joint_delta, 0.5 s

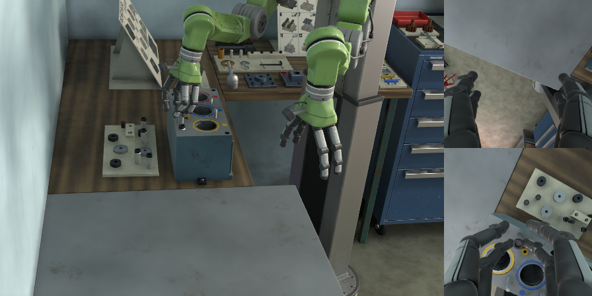R joints -28 -20 73 58 133 120 -109, 494 -2 195, 25 3 -97, 9 -100 0, 26, tips 18 -21 147, 18 21 146, -18 15 148, -18 -15 148. L joints 40 -8 92 32 66 -155 116, 417 480 291, 0 0 -100, 0 -100 0, 126, tips 18 74 147, 18 -74 147, -18 -74 147, -18 74 147. Torso joints 847. Base. Camera 1255 1392 1017, -47 -72 -51, -85 52 6

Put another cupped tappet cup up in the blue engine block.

R502502468504521464520499t500501500i500500500m500491497r500509497 B500500500
